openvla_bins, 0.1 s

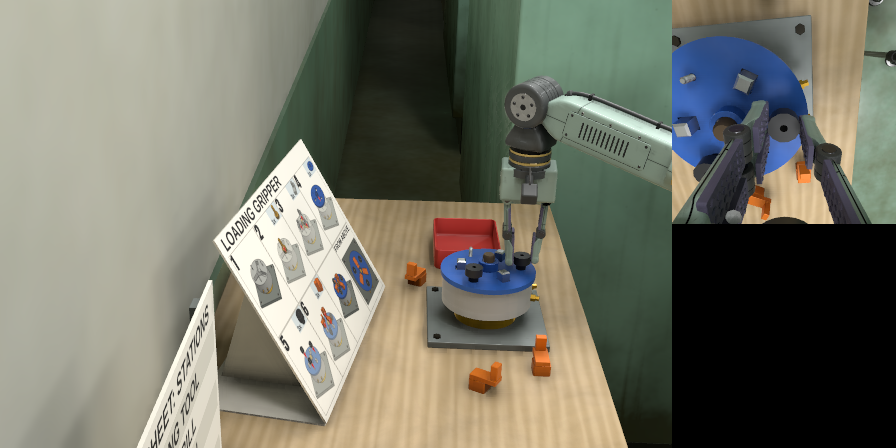R 297 42 1555, 0 91 41, 99 6 -15, 26. Base. Camera 1656, 0 -92 -40

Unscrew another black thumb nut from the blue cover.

128 128 128 128 89 111 36 128 128 128
